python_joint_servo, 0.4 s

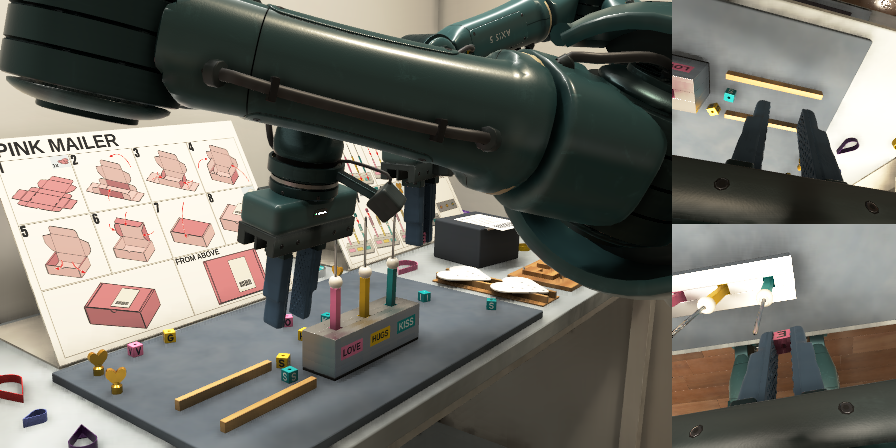R joints 118 24 -111 109 -68 74 73, 391 -58 158, 0 -1 -100, 8 -100 1, 13. L joints 114 55 -111 131 90 -77 75, 372 196 132, 17 0 -99, -1 100 0, 25. Torso joints 338. Base. Camera -101 686 370, 63 -75 -22, -76 -65 1
right.servo_j([2.059, 0.413, -1.944, 1.906, -1.188, 1.293, 1.275])
right.gripper.move(0.013)
left.servo_j([1.989, 0.965, -1.943, 2.289, 1.567, -1.350, 1.306])
left.gripper.move(0.025)
torso.move(0.338)
base.move(0.000, 0.000, 0.000)

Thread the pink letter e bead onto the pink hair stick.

right.servo_j([2.104, 0.214, -1.840, 1.659, -1.059, 1.407, 1.292])
right.gripper.move(0.008)
left.servo_j([1.976, 1.128, -1.987, 2.147, 1.543, -1.345, 1.010])
